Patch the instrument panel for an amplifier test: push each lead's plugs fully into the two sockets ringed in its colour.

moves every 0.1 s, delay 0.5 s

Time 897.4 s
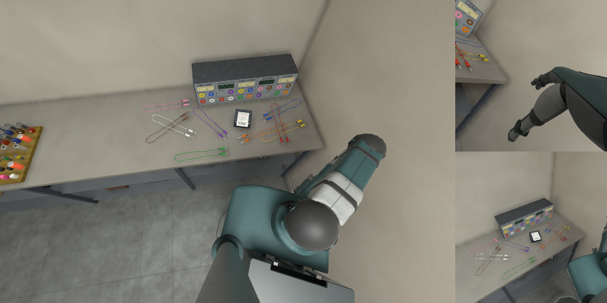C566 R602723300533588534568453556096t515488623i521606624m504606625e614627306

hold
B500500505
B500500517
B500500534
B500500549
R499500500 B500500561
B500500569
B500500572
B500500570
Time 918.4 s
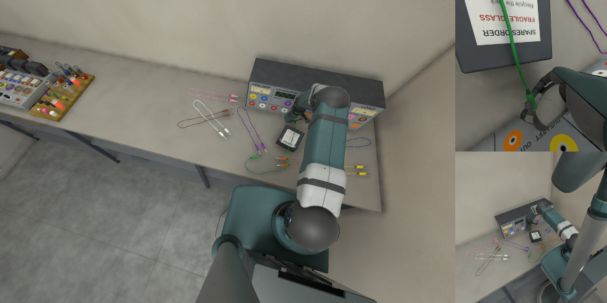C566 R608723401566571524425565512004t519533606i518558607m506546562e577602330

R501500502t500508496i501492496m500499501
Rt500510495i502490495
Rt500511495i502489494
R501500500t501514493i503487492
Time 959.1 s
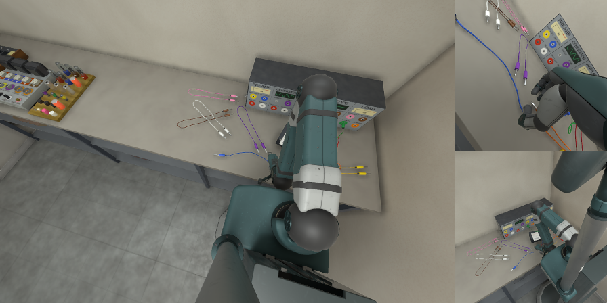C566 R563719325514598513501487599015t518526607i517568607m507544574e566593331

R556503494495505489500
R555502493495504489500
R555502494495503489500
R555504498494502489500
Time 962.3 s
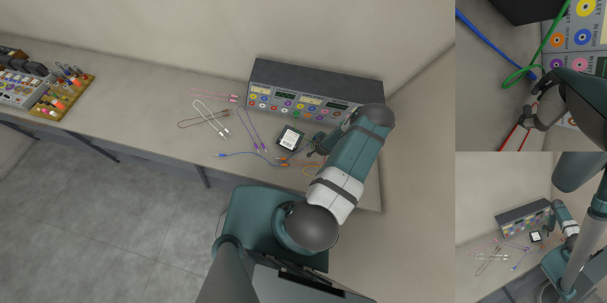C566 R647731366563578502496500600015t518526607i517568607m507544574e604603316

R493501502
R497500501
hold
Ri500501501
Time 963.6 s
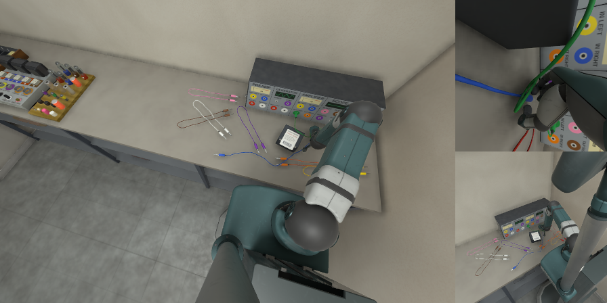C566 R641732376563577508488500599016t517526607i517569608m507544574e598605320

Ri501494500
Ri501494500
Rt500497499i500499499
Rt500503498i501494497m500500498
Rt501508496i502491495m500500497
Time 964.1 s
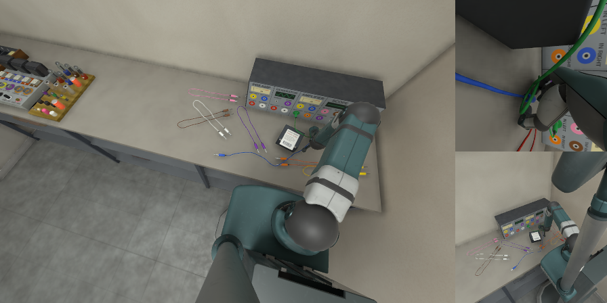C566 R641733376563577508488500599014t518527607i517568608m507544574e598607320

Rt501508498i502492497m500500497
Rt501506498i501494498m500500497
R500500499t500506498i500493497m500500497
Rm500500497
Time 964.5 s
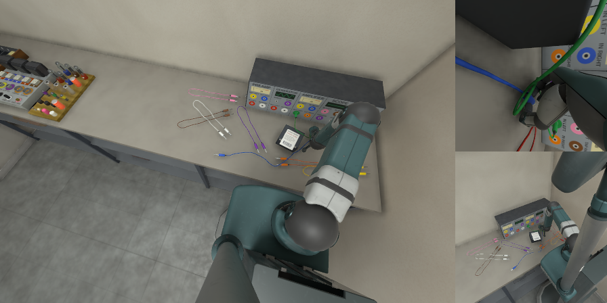C566 R641733376563577508488500599009t517529606i518561608m507544574e598607320

R500501500t500506498i501492496m500500497
hold
Rt501506498i502491496m500500497
Rt501508497i502489495m500500497
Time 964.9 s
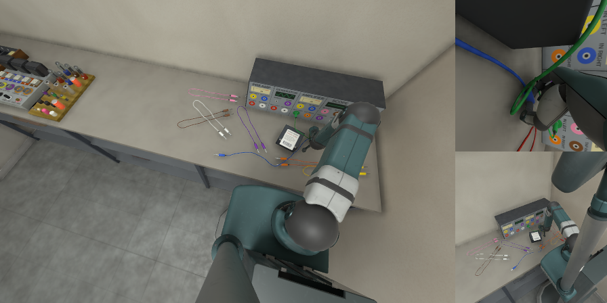C566 R641733376563577508488500599004t518533605i519559607m507544571e598607320

R500500499t501511495i503487493m500500497
R502498494500501500500t501513494i503485492m500501498
R503497487500502500500t501515493i502484490m500501498
R503497480500503500500t502516492i500483489
R504495477500503500500t502513494i502485491
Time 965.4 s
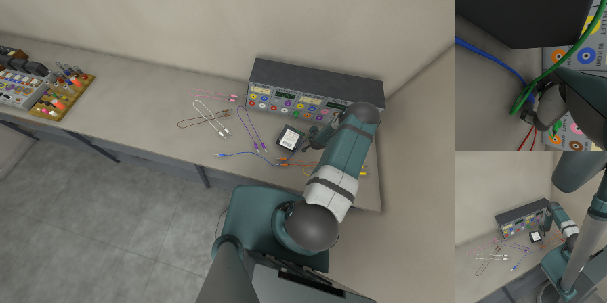C566 R640733376563577508488500599003t518534605i518559608m507544567e598607320

R504496471500504500500t501509497i502489494m500501499
R503497465500504500500t501507497i502490494
R502498459499505500500
R501497456499505500500
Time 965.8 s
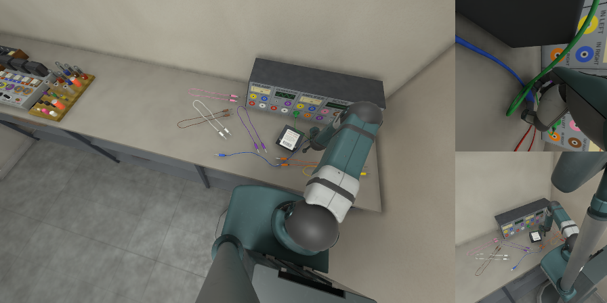C566 R641733374563577507489500599002t517534605i519558609m507545563e599605320

R499495456500506500500
R497492457500506500500t501509496i502489494m500499501
R495488459500505500500t501510495i502487492
R493486464500504500500t502512494i503486491
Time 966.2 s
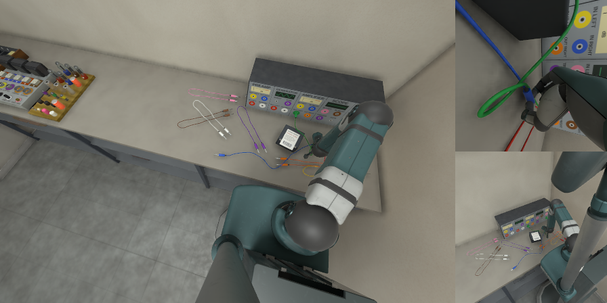C566 R642731362563577504494499600003t517534606i518558609m507546562e603602317

R495491477t502514493i504484490
R499497491t502515492i504483489
Rt502515493i504484490
Rt501510496i503488493m500501499
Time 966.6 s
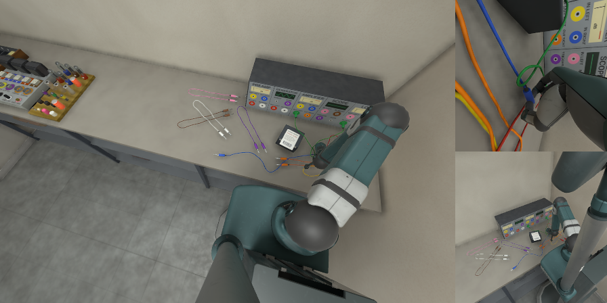C566 R641729344563577499502500600003t517534606i518558609m507546562e607597312

R501500499500500500500t501508497i502490495
hold
Ri500490494
Ri501490494
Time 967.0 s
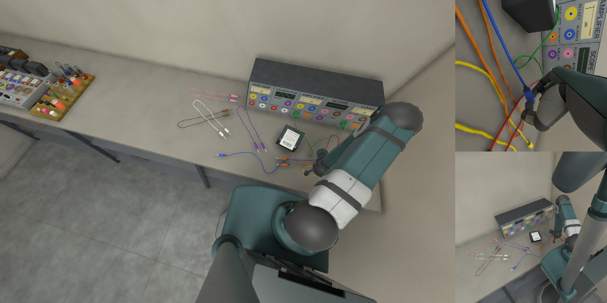C566 R639725334563577496506499600003t518534606i518558609m507545563e609594309

R500500499
hold
hold
hold
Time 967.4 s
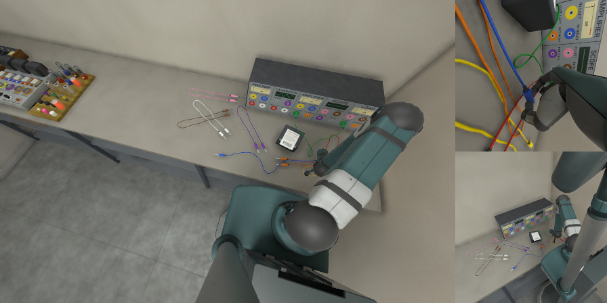C566 R639725334564577496506500600003t518534606i519558610m507546562e609594309

R495497499
R490494497500499500500
R485491496500498500500
R481490495500497500500
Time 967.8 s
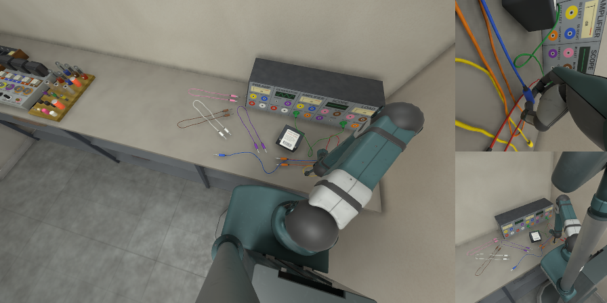C566 R639725334564577496506500600003t518534606i518558609m507546562e609594309

R476487494500497500500
R471484493500496501500
R462482493500494501500
R455482495500492501500t501509496i502489494m500499501
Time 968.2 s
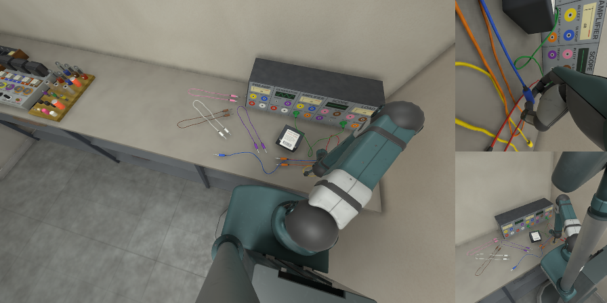C566 R637724333563577497506500600003t518534606i518558609m507546562e609593309

R450485499500490501500t501511495i503488493
R448489503500488501500t501512494i503486491
R447492507500486501500t502514493i503485490
R447494510500485501500t502515492i501483489
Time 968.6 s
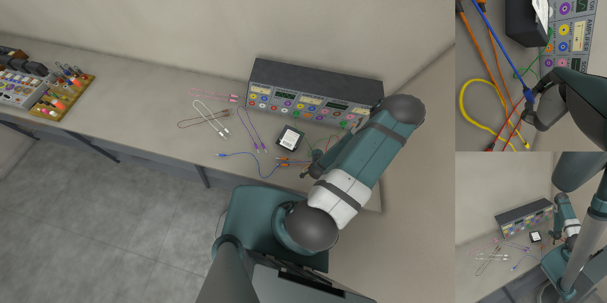C566 R625717330563578500500500600003t518534606i518558609m507546562e603586312

R446495512499484502500t502517491i503482488
R446496512499484502500
R446496513500484502500
R447495514500484502500
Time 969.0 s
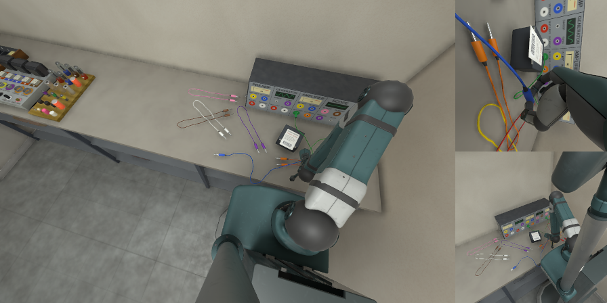C566 R607712330562578509487500599002t518534606i521558610m507545563e594583317

R447493515500484501500
R447493515499484501500
R447493516499484501500
R447492516499485502500
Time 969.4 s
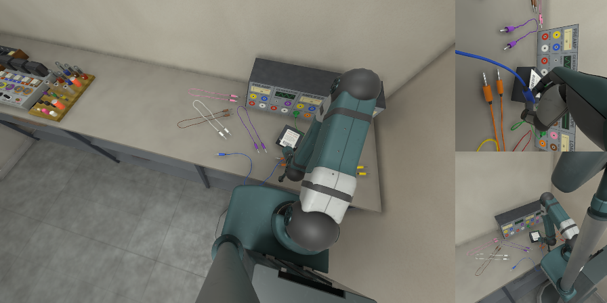C566 R585710335557579521465500594002t518534606i518558609m507545563e577581324

R447492516499486502500
R447492515499486502500
R447493516500487501500
R447495516500487501500
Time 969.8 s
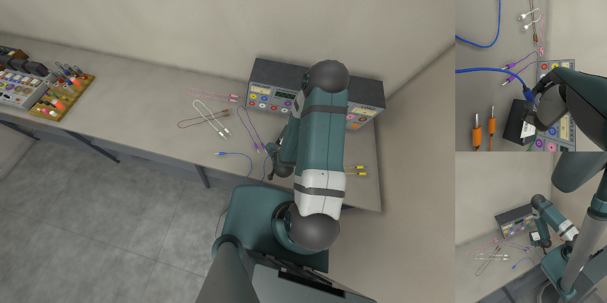C566 R563707341549580533444500583002t517534606i518558609m507545563e558578326

R447499516499488501500
R447503516499489501500
R448509516499490502500
R449514515499491501500
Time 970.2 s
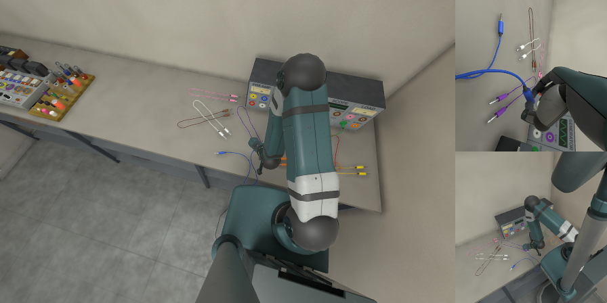C566 R541704348540582541428500570002t517534606i518558609m507545563e541571323

R450518514499492501500
R450520515499492501500
R450521515499493501500
R451522514499493501500
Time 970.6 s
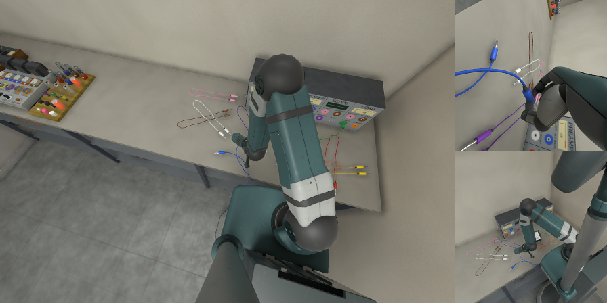C566 R519703356532582547417500556002t517534606i518558609m507545563e528570318

R452522514499494501500
R454523513499494501500
R461524511499495501500
R470524508
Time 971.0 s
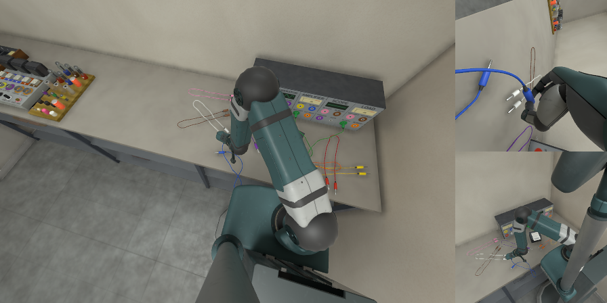C566 R499711363525583549411500545002t517534606i518558609m507545563e517577318

R482522504500498501500
R493519500
R498515499t503515492i504483489
R499512499t502511495i503487492m500501499
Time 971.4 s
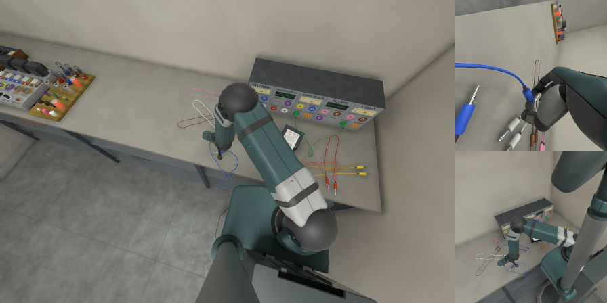C566 R479720369520584550407500537002t517534606i518558609m507545563e508588318

Rt501508497i502490494
R500502499
hold
Rt501508496
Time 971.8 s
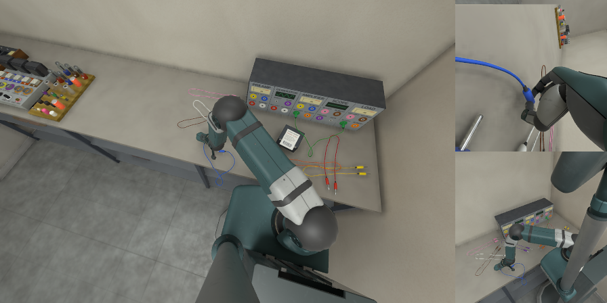C566 R471730372518585550406500534002t517534606i518558609m507545563e504599318

hold
hold
R500499501
hold
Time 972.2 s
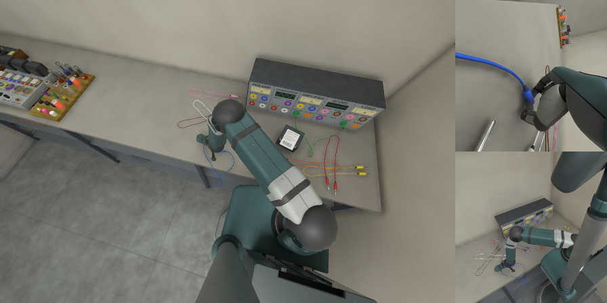C566 R470733371518585550406499534003t518534606i518558609m507546562e503602318

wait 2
R500500500t500504498i501495497
Rt499500500i500499500
R500501500t500498500i500502500
Rt500495501i499504500
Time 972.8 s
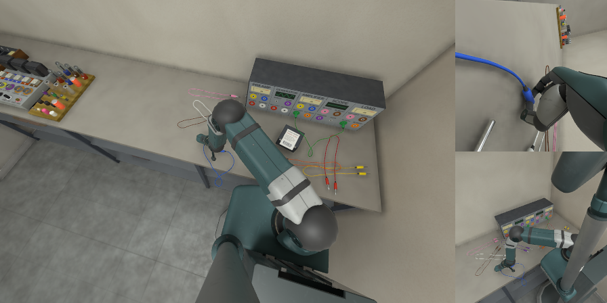C566 R470733372518585550406499534003t518534606i518558609m507546562e503602318

Rt500490501i499511499m500499503
Rt500490501i499510498m500498507
Rt500497499i500505498m500498508
Rt500502499i500500499m500499507
R500499500m499500505
